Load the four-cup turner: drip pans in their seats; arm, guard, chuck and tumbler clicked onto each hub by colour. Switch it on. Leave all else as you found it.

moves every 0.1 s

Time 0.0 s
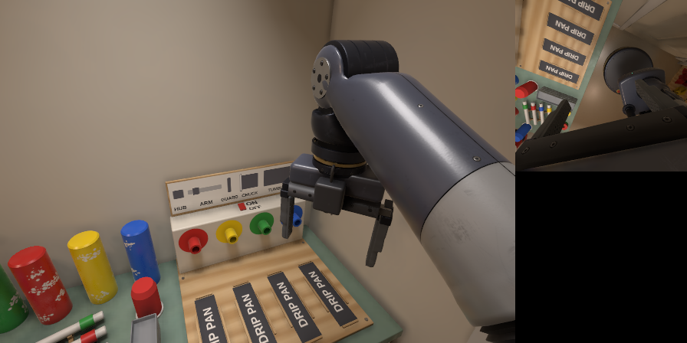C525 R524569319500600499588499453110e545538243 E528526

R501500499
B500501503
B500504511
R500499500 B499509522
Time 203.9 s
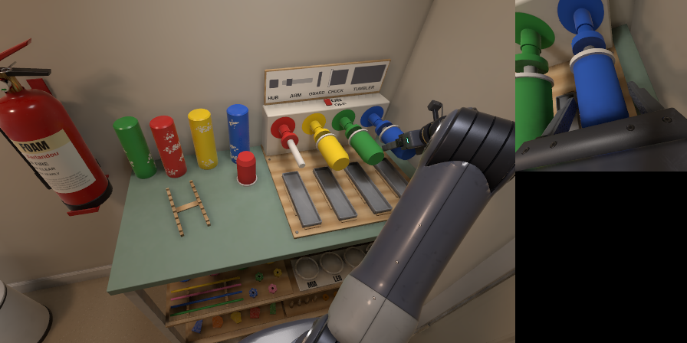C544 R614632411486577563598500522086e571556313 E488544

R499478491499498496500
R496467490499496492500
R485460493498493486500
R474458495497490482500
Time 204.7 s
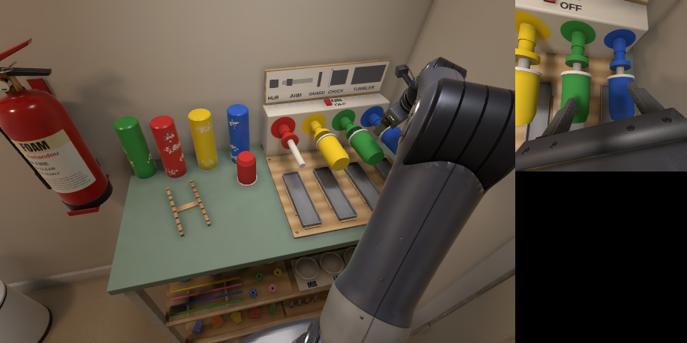C544 R594607407508583555580462546086e550540302 E488544

R447493498493488481500
R446497498493488482500
R445501497492488482500
R444504497492488482500
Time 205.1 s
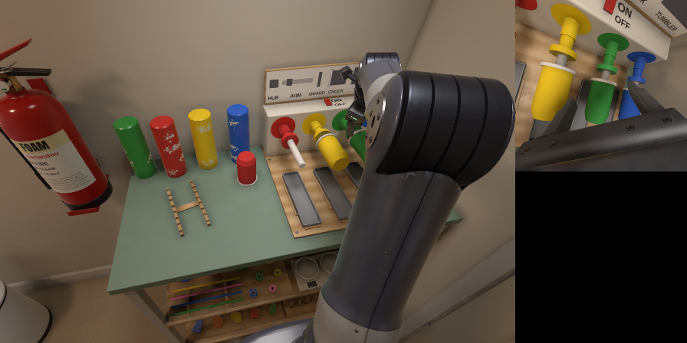C544 R570605406523584548557448564086e538537297 E488544

R445506497491489482500
R444509496491489483500
R443511496490489484500
R444513495490489484500
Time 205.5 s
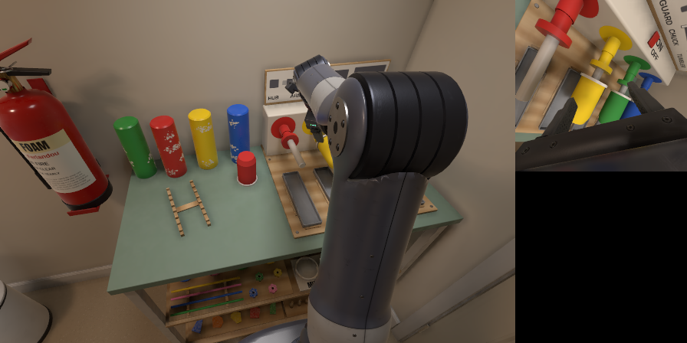C544 R546609405537583542531446578086e529537299 E488544

R444514495489489484500
R445515495489490485500
R445517495488490485500
R446518495488490485500
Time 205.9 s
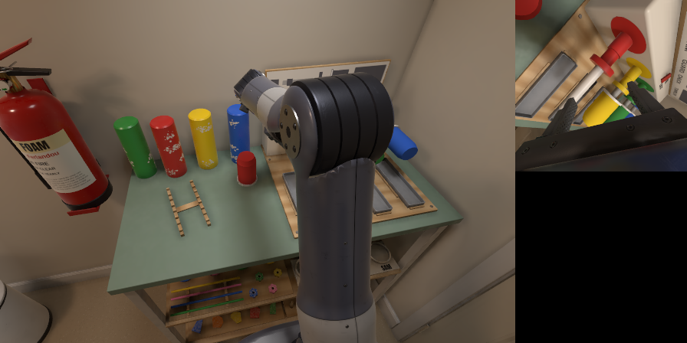C544 R525615403549579537509454588086e517541306 E488544

R445519495488490485500
R446520495487490486500
R448522495486491486500
R451522495486491486500
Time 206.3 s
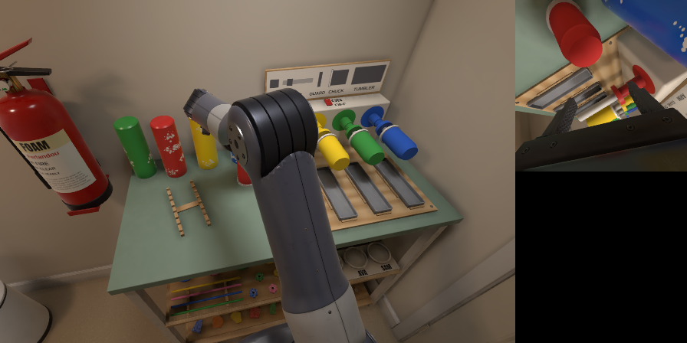C544 R498624400563572529484475596086e501551315 E488544

R458521496488492488500
R466518497489494490500
R476515498491495492500
R484513499493496494500
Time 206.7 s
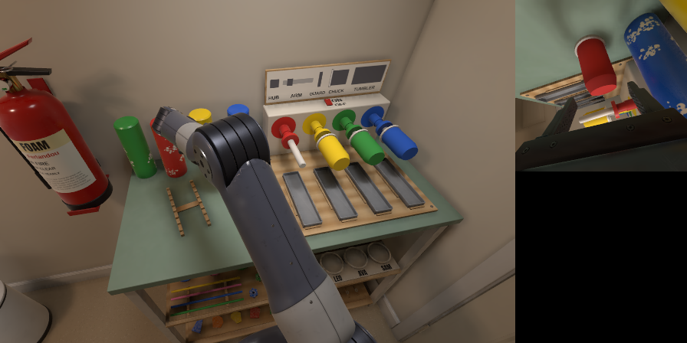C544 R484632399571566524473494596086e489564322 E488544

R492509499496497497500
R498505499498499499500
hold
R502500500
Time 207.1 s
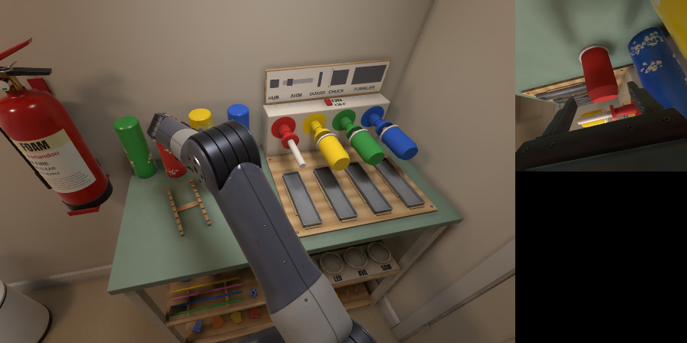C544 R480636399573564523470501595086e486567323 E488544

hold
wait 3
R502499499
hold
R502499499
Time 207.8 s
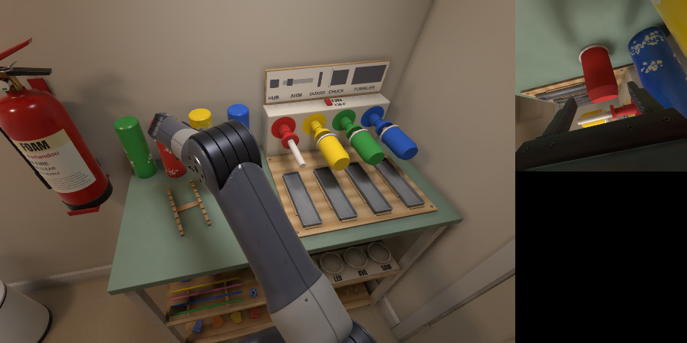C544 R481636399573565523470500595086e486567323 E488544

hold
hold
R504502500
R508506501
R513512503
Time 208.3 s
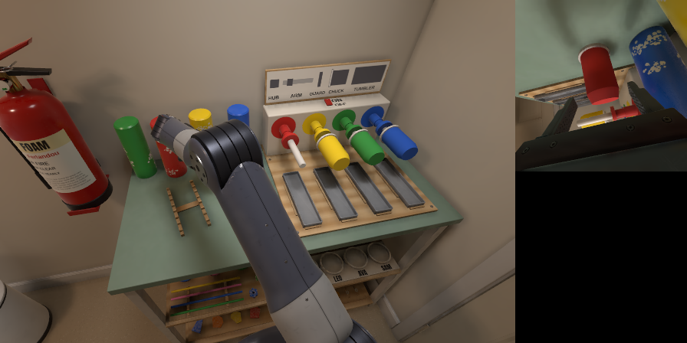C544 R483638400573565523470500595086e487567323 E488544

R517517505
R521521506500500499500
R522522506
R518518504
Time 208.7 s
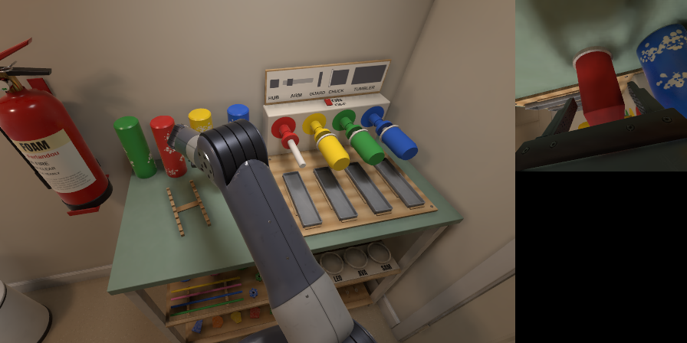C544 R491647402574564522470501595086e489569327 E488544

R514513503
R508508502
R505504500
R502501499
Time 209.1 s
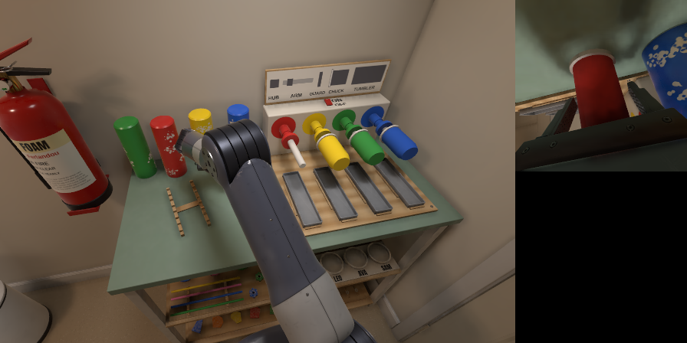C544 R494650403574564523470501595086e490570328 E488544

hold
hold
R501499499500500500460
R501499500500500500460
R501499500500500500460
